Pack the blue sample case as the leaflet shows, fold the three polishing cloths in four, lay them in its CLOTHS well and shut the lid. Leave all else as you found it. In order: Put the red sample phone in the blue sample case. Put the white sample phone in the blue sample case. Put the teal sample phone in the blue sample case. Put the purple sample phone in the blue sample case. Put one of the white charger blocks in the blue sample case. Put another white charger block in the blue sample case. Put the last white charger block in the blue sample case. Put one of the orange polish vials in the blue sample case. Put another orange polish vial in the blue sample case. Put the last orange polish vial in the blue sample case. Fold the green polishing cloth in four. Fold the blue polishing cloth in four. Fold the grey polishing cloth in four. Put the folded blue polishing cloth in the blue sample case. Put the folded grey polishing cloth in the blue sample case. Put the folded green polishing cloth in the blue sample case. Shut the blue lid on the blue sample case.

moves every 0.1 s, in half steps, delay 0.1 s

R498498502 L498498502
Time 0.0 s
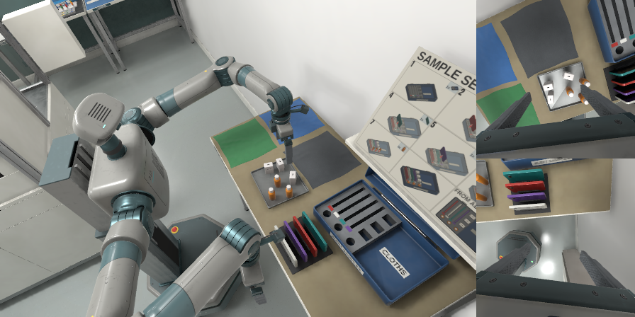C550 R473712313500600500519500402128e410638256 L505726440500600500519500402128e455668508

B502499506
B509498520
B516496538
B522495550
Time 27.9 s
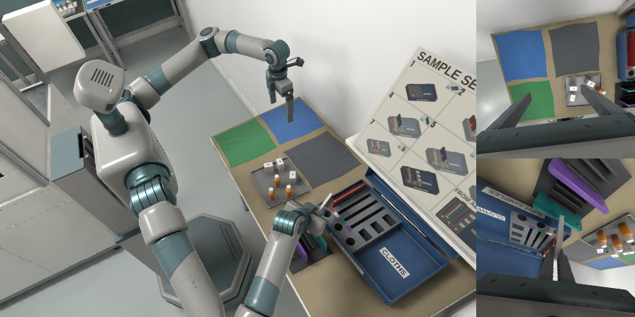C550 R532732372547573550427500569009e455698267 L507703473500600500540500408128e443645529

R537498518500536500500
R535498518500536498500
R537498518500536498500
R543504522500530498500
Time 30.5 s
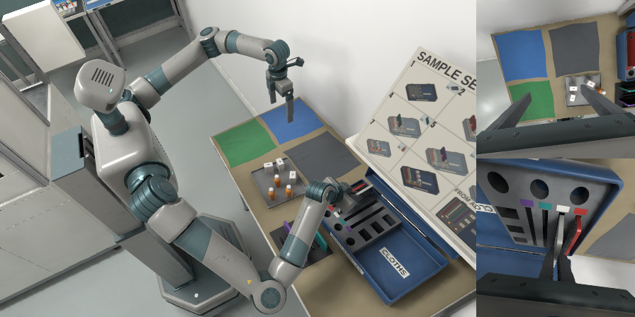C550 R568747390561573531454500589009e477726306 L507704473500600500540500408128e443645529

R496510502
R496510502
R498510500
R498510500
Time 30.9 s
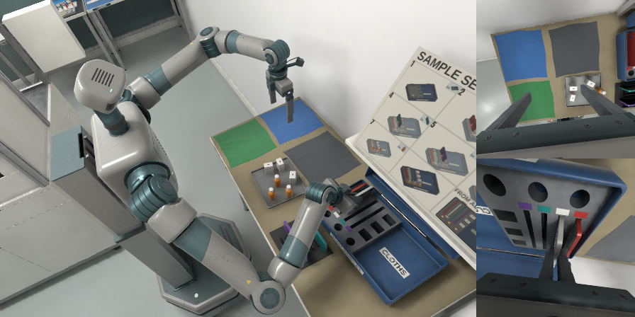C550 R568749390561573531455500589009e476727306 L507704473500600500540500408128e443645529

R498510500
R496510502
R496510502
R496510502
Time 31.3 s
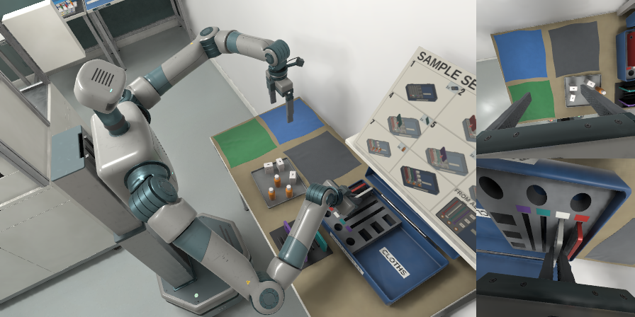C550 R568752390561573531454500589009e476728306 L508704473500600500540500408128e443645529

R498510500
R498510500
R498510500
R498508500
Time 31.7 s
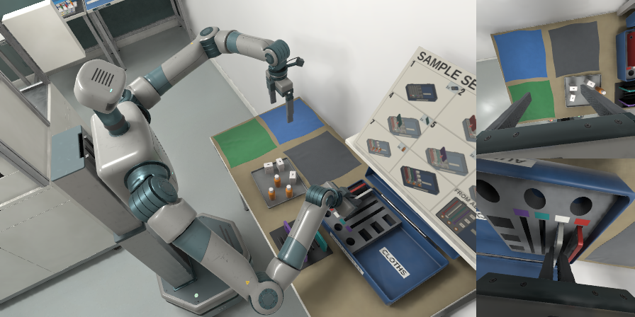C550 R568754390561573531454500589009e475729306 L507704473500600500540500408128e443645529

R496506502
hold
R496506502
R498498500
hold
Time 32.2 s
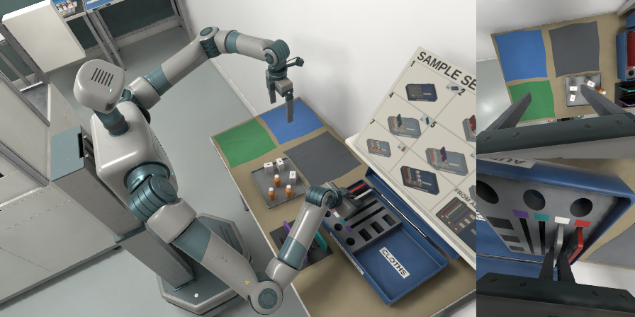C550 R568754390561573531454500589009e475729306 L507703473500600500540500408128e443645529

hold
hold
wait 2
R498498502500500500515
hold
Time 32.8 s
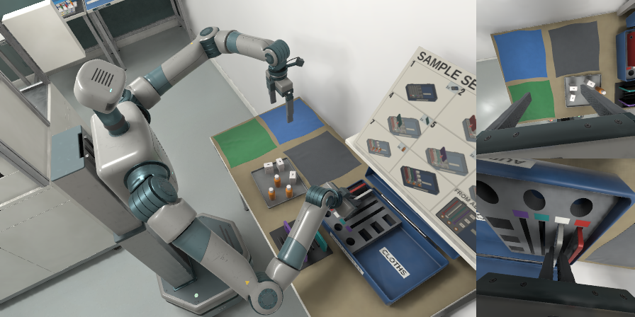C550 R568754390561573531454500589009e475729306 L507704473500600500540500408128e443645529

hold
hold
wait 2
R492486498
R488476495
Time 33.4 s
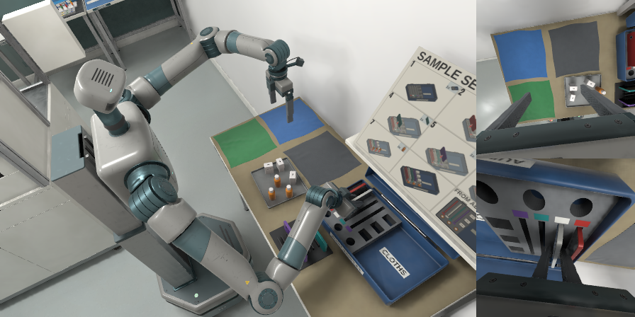C550 R568755390561573531454500589024e475729306 L507704473500600500540500408128e443645529

R480460491
R473446489
R463436484
R451436477
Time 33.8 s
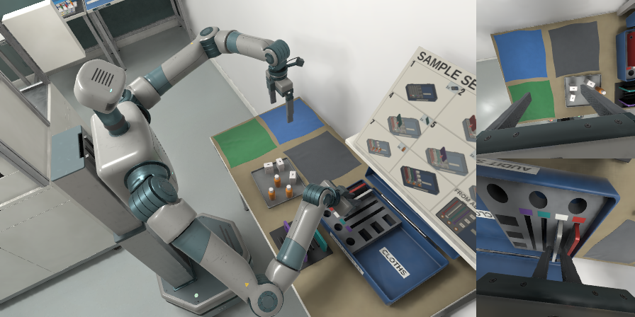C550 R565748388561573531454500589024e475727304 L507704473500600500540500408128e443645529

R435450471
R426466466
R430480468500494500500
R439486473500486500500
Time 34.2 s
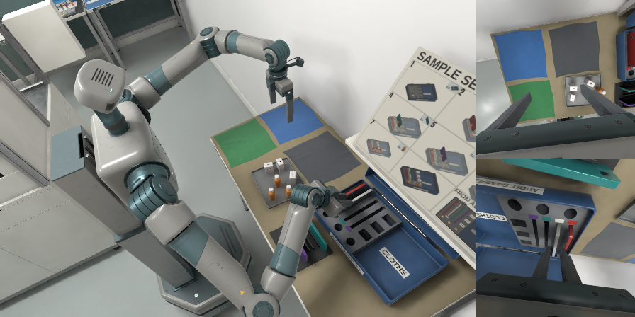C550 R555740383561573531454500589024e472723297 L507704473500600500540500408128e443645529

R457492480500478500500
R469496486500472500500
R476498491500468500500
R476498491500466500500
